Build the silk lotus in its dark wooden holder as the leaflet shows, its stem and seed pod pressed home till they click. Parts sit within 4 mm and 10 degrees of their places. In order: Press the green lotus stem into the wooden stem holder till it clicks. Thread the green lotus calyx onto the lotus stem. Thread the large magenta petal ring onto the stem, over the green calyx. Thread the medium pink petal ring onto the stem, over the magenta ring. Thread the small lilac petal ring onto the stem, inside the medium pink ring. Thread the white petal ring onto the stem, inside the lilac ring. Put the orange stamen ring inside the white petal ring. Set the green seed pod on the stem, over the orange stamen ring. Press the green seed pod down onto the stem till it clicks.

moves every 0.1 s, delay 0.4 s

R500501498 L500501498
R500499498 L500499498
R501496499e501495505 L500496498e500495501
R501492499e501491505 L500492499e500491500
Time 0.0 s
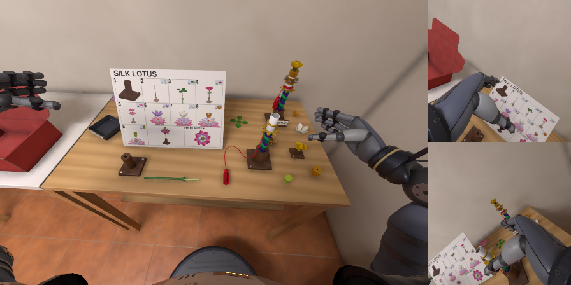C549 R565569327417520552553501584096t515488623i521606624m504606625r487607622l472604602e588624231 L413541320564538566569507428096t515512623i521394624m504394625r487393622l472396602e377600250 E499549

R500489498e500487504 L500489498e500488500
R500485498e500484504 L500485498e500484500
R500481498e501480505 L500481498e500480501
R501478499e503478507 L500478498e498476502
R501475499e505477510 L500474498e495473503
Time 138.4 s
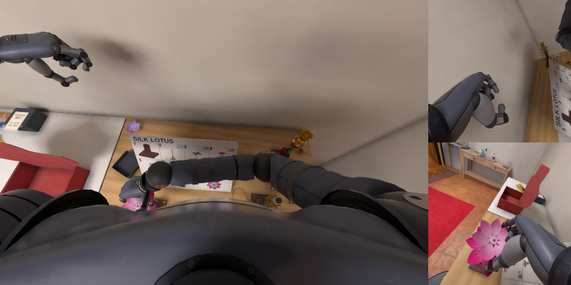C565 R428649260489595469401493512067t517490624i515602625m506543572r490540564l479539558e537614284 L410576335531594515419535452017t517475607i517431608m506456575r490460566l479461559e358547243 E500566

Rr500500503
Rt500502501m500500499r500500503
R502505501
hold
R502505500t499503501
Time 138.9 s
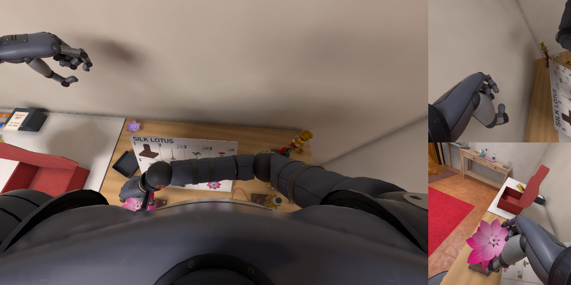C565 R429648260489595469401493512069t515489623i515602625m506544576r490540566l478539560e537614284 L410576335531594515419535452017t517475607i517431608m506456575r490460566l479461559e358547243 E500566

hold
R502505501
hold
R502505501r501500502
hold
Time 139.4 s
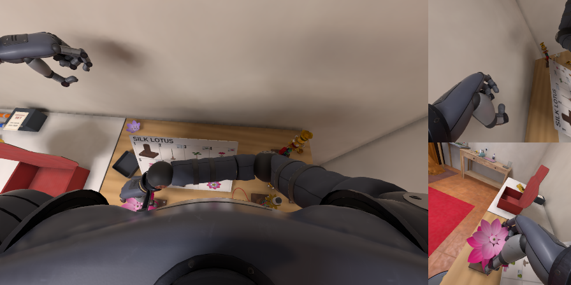C565 R429648260489595470401493512068t516490624i515603625m506544575r490540567l478539560e537614284 L410576335531594515419535452017t517475607i517431608m506456575r490460566l479461559e358547243 E500566

Rr500500501
Rr500500501
hold
Rt498501500r500500501
Rt499501500i500497501
R501503501498500499500t500511503i500489503m500499498r500500499l500500499
R501502501497500498500t500527504i500474504m500500497r500500497l501500497
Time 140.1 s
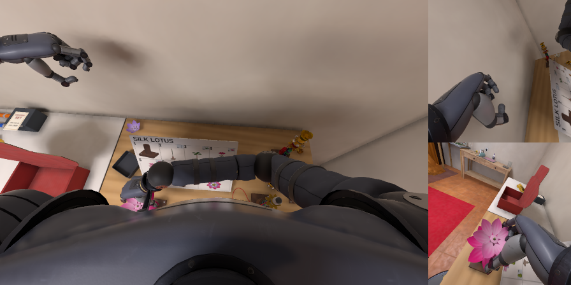C565 R429648260489595470401493512067t516492624i515603625m506544575r490540566l478539560e538614284 L410576335531594515419535452017t517475607i517431608m506456575r490460566l479461559e358547243 E500566

R501500502496500497500t500539501i501463501m500500497
R501498504495499496500t499535500i501463500m500500497r500500497l501501497
R501497505494499495500t499536498i501460498m500500497r500500497
R500495506494499495500t499525499i500470499m500500497r500500497l500500498e493491509
R500494506495499495500t499514501i500480501m500500497r500500497l500500498
R500493506496499495500t498504501i499492501m500500497r500500497l500500498
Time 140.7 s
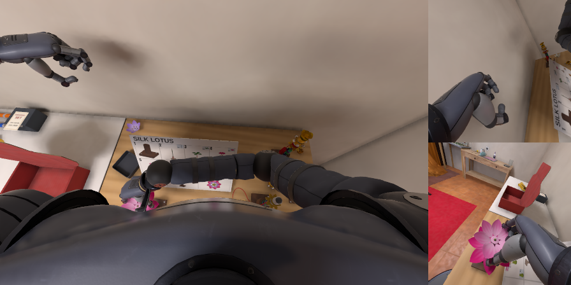C565 R430648260492594466401496511048t516505627i516593627m506544572r490540563l479539557e537614285 L410576335531594515419535452017t517475607i517431608m506456575r490460566l479461559e358547243 E500566

R500494506496499496500t498500500i499500500m500500497l500501498e493493508
R500496504t499504500i499498500m500500497r499501498l500501498e496492509
R500498502499500499500t500514500i500488500m500500497e498495506
R500499501499500499500t499513500m500501498r500501499l500501499
Ri500490500m500501498r500501499l500501499
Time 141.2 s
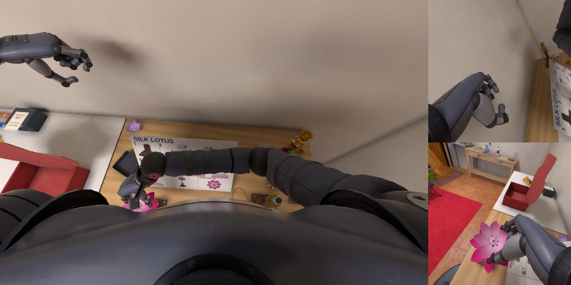C565 R430645260500590457401504509044t516506627i516586628m506544567r491540559l479540553e534611288 L410576335531594515419535452017t517475607i517431608m506456575r490460566l479461559e358547243 E500566

Rt498506499i500496500
Rt497499499i499502500r500501499
R500499502501500500500t497496499i499506499r500501499
Rt498496499i499505499r500501499
R501499500502500499500t499496499i500505499m500500501r500501500
